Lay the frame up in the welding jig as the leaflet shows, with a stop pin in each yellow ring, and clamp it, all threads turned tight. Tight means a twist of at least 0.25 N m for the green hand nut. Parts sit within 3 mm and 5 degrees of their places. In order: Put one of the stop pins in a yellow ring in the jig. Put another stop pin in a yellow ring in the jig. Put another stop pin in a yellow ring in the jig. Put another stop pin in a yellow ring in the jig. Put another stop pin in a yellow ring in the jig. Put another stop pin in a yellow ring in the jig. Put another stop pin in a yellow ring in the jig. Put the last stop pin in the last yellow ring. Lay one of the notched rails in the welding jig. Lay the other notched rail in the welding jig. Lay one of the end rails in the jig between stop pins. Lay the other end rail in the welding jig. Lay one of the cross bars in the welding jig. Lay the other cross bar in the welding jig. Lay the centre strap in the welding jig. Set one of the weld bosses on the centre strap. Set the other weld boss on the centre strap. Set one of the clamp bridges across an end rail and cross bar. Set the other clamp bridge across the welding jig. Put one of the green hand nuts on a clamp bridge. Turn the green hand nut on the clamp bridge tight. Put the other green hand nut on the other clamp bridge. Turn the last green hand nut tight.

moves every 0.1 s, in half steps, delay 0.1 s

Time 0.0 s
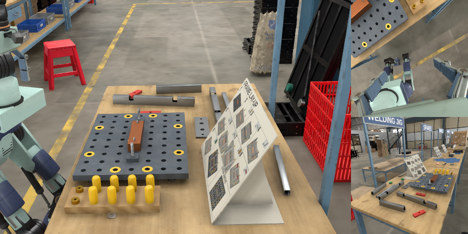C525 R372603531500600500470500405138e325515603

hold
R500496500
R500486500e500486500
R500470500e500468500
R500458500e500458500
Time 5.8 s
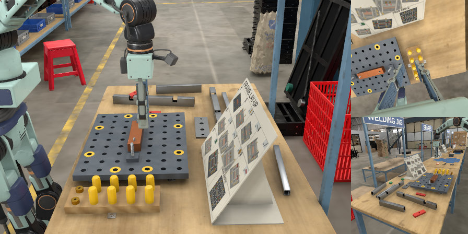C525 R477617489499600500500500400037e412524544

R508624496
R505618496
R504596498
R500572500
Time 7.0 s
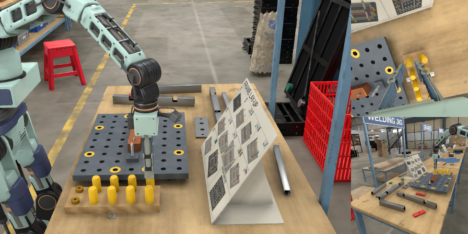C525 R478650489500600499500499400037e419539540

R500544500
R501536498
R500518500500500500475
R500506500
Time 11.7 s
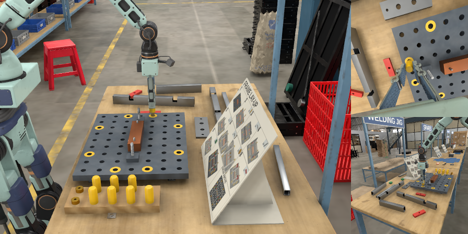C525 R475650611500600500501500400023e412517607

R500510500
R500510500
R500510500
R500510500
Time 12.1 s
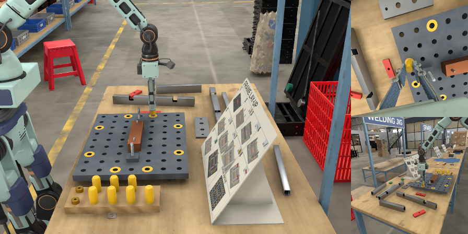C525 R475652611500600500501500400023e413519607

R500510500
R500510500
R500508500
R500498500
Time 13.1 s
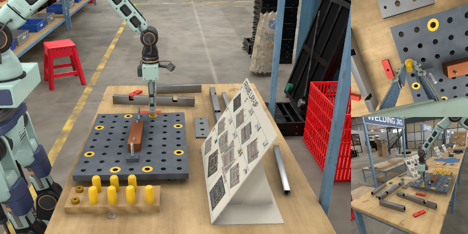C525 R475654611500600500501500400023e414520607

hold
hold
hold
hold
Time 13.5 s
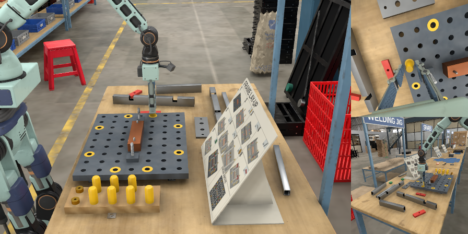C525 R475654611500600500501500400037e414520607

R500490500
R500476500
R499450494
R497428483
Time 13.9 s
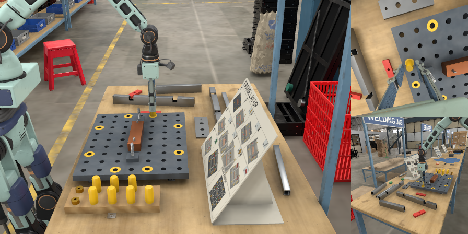C525 R475650611500600500501500400037e412517606

R491432450
R482452410
R479476386
R478492378
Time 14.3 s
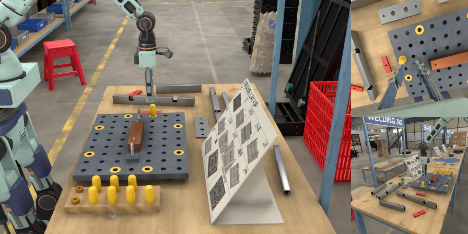C525 R472638597501600500501500400037e406508597

R477500379
R478500378
R478500378
R477500379
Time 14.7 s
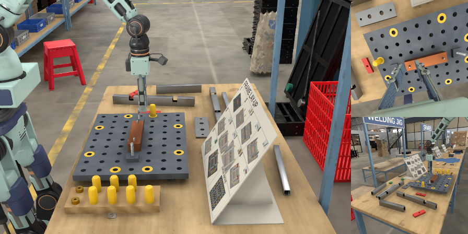C525 R468637573500600500501500400037e406506587

R478500378
R477500379
R478500378
R478500378e502512448
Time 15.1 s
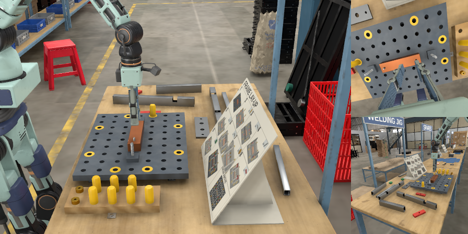C525 R462637543500600500501500400037e405506570

R476502376
R477502382
R478500378
R478500378
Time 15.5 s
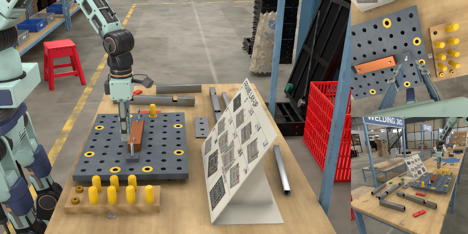C525 R457637516500600500501500400037e405510556

R479510383
R479526390
R485542424
R493552461498502499500
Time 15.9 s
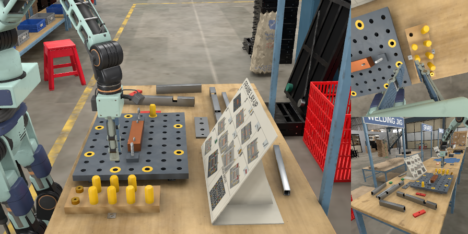C525 R452641492499600500501500400037e406519543

R501540488
R501522498
R500508500
hold
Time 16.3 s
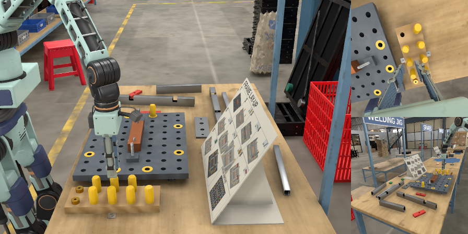C525 R452648489500600500500500400037e408522540

hold
hold
R499512502
R499524502
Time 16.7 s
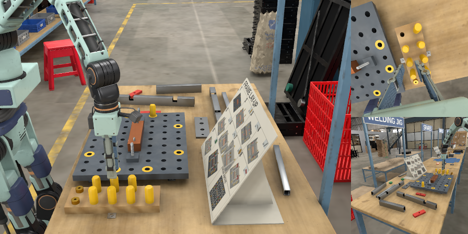C525 R452649489500600500500500400037e408522540

R500538500499498502500
R501544498
R500536500500500500500
R500520500500502500475
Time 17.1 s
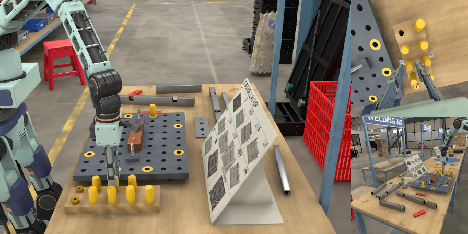C525 R452657489499600499501499400037e410526539

hold
hold
R500500500
hold
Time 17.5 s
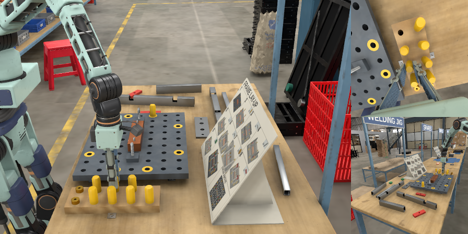C525 R452659489499600499500499400023e411528538

hold
R500498500
R500488500
R501472503
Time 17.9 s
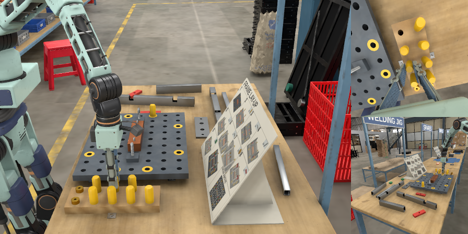C525 R452658489499600499500499400023e411527538

R500448510
R499430526
R499430560
R498442591
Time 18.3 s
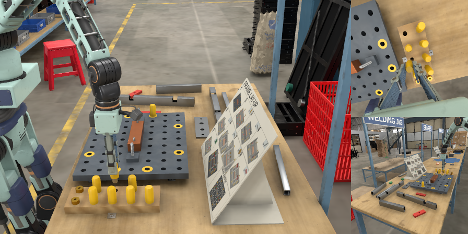C525 R452645495500600499500499400023e407517545

R498458611
R498472618
R499484621e487462571
R497490620e488468567
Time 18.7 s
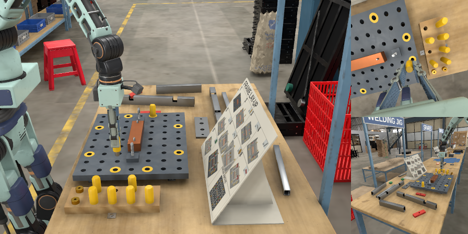C525 R451638521500600499500499400023e403506561

R497494620e485472563
R498496618e486478559
R498498623e486480559
R497498620e487484557
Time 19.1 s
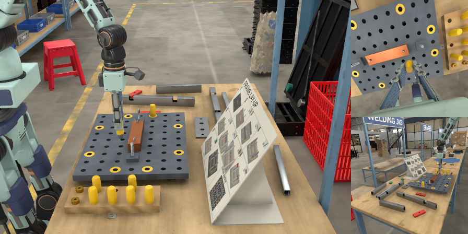C525 R451638544500600499500499400023e400502571

R496500621e487488557
R497500620e486492556
R497500620e488494555
R497502620
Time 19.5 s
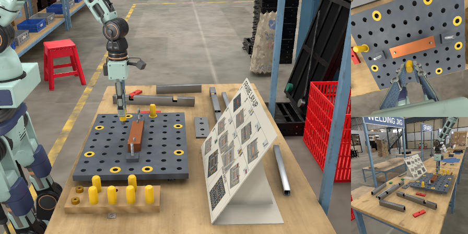C525 R450638573500600499500499400023e397499588

R499506621
R498510618
R498516615
R499524604
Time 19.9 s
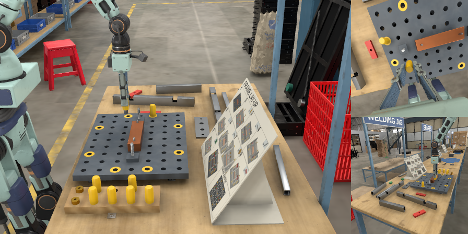C525 R450640599499600499500499400023e396500600

R498534577
R499538543
R500528517
R499514504
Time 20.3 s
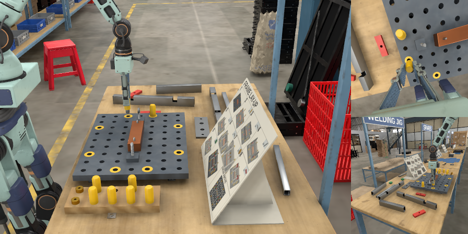C525 R450648611499600499500499400023e400505607

R500504500
hold
hold
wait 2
R500502500
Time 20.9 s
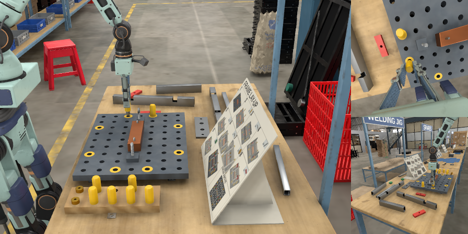C525 R450648611500600499500499400023e400506606

R500506500
R500508500
R501510498
R501510498
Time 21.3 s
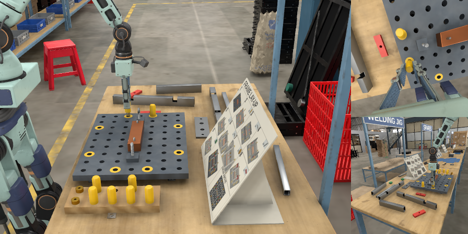C525 R450650611500600499500499400023e401506607

R500510500501500498500
R500510500
R500510500
R500510500
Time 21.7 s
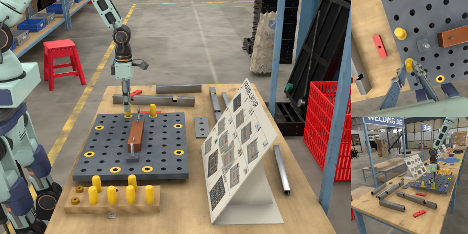C525 R450653611500600500500500400023e403508607

R500510500
R500510500
R500506500
hold
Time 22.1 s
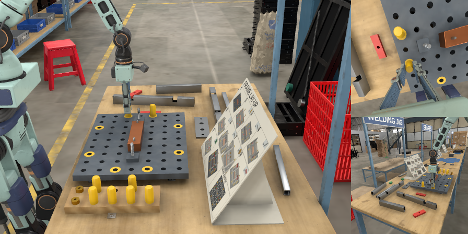C525 R450654611500600500500500400023e404509607

R500498500
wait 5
R500500500500500500514
hold
hold
R500500500
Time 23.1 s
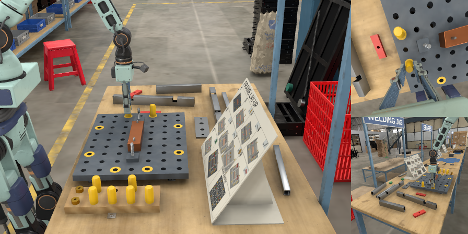C525 R450654611500600500500500400036e404509607

hold
hold
R500494500
R500480500
R501456498
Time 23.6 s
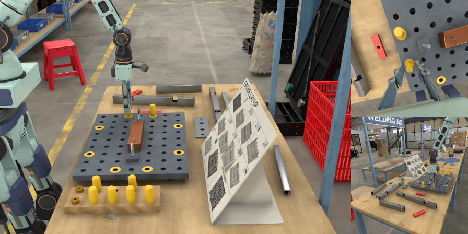C525 R450653611500600500500500400037e403508606

R501430496
R503426468
R507446427
R514472393
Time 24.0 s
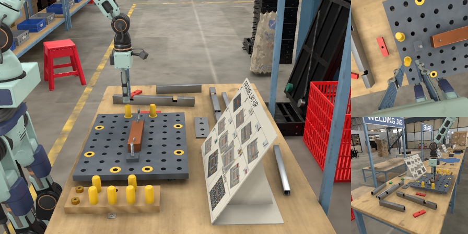C525 R451639603501600500500500400037e395500600

R517490378
R516498375
R516500375
R516500372
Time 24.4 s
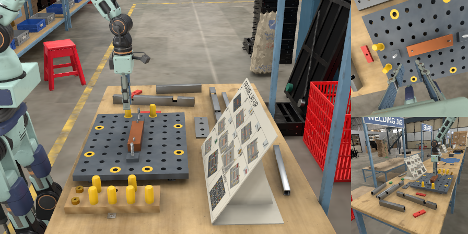C525 R454637580500600500500500400037e397500590

R516502375
R515500374
R515500374
R516500375
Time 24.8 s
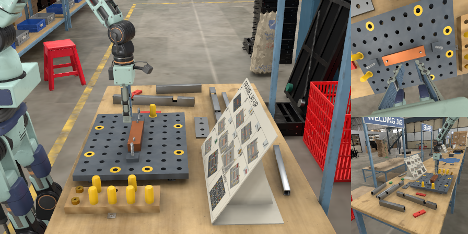C525 R457637552500600500500500400037e402502577

R515502377
R516500375
R516500375498498499500e520534446
R517500373e519538445
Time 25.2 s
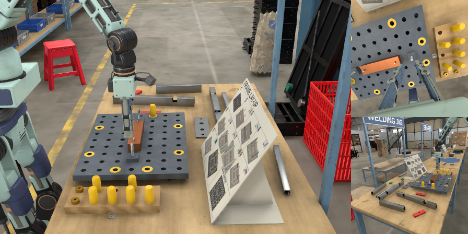C525 R461637521500600500501500400037e407510560

R516500375
R515506377
R514516388
R510534415
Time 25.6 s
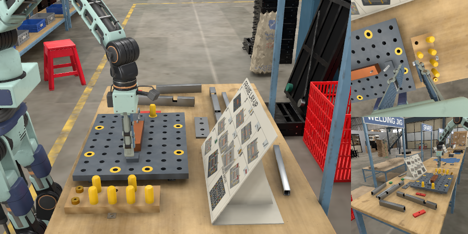C525 R464639495499600500501500400037e411521546

R506552456
R502550487
R501530498
R500512500
